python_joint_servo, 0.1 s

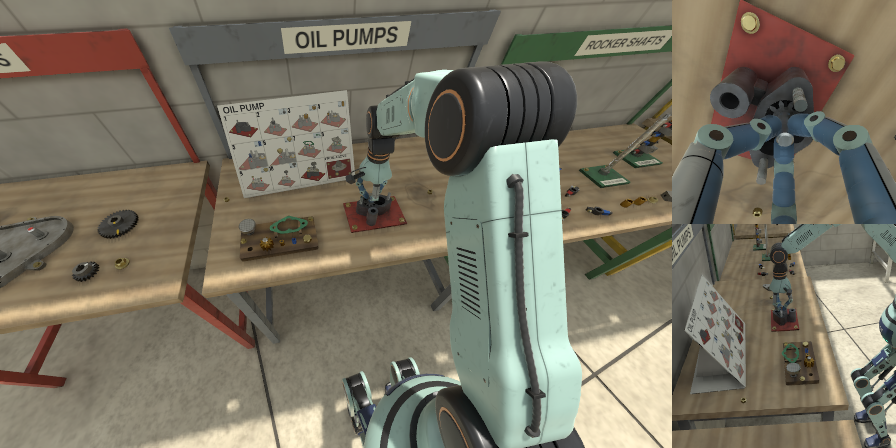R joints 6 31 85 2 54 4, 539 -54 79, 1 1 -100, 98 -19 0, 7, tips 0 -11 146, 11 6 146, -10 6 146. Torso joints 243. Base. Camera 47 191 633, 59 -15 -79, -25 -97 0
arm.servo_j([0.101, 0.534, 1.491, 0.029, 0.950, 0.076])
arm.gripper.move(0.007)
arm.move_thumb(0.000, -0.011, 0.146)
arm.move_index(0.011, 0.006, 0.146)
arm.move_middle(-0.010, 0.006, 0.146)
torso.move(0.243)
base.move(0.000, 0.000, 0.000)

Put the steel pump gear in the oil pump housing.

arm.gripper.move(0.001)
arm.move_thumb(0.000, -0.012, 0.146)
arm.move_index(0.012, 0.006, 0.146)
arm.move_middle(-0.011, 0.006, 0.146)
